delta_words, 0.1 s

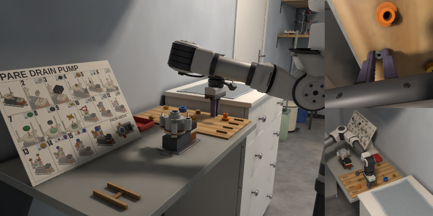R 229 342 1203, 0 100 1, -59 0 -81, 15. Base. Camera 363, 0 26 97, 100 -1 0

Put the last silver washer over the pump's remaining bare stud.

R left 1 up 17 near 3 tipaway 0 close 6
